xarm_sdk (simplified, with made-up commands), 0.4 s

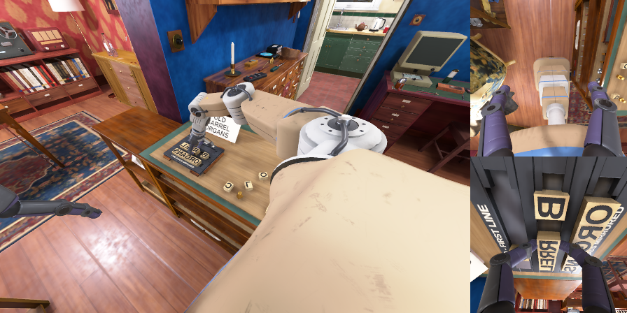R 560 -477 45, 34 0 -94, 0 100 0, 31, tips 0 -25 146, 0 23 146. L 345 30 339, 0 0 -100, 0 -100 0, 126, tips 0 75 146, 0 -74 147. Base. Head -58 45. Camera 62 -71 610, 37 -60 -71, -85 -53 0
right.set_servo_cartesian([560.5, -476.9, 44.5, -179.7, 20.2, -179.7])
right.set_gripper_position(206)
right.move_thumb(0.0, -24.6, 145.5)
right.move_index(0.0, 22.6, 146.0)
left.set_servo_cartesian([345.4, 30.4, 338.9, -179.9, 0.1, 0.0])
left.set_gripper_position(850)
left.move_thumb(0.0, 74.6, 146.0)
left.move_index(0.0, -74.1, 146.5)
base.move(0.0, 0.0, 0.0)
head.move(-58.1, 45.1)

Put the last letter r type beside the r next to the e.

right.set_servo_cartesian([560.6, -477.0, 42.4, -179.7, 20.1, -179.6])
right.set_gripper_position(241)
right.move_thumb(0.0, -28.0, 145.6)
right.move_index(0.0, 25.9, 145.9)
left.set_servo_cartesian([345.5, 30.3, 338.8, -179.8, 0.1, 0.0])
